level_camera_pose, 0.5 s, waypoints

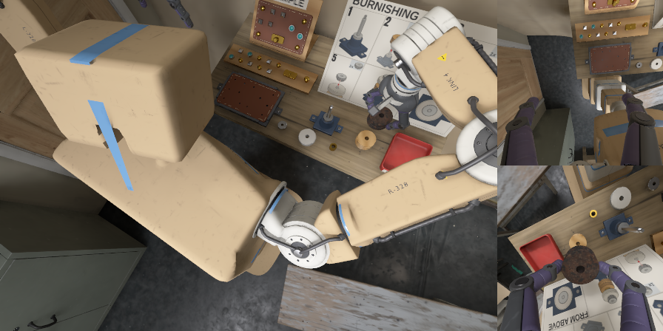R 254 674 315, -1 100 0, -56 -1 83, 50, tips 0 -33 146, 0 34 146. L -277 489 544, 0 100 0, 85 0 -53, 126, tips 0 75 146, 0 -74 147. Base. Camera 848, -13 95 28, 99 14 0
R564668329499600500444499583050t500500500i500500500 L431622386500600500585500447126t500500500i500500500 B500500500

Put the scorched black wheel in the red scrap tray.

R587675315500600500465500594035t500518495i500475493
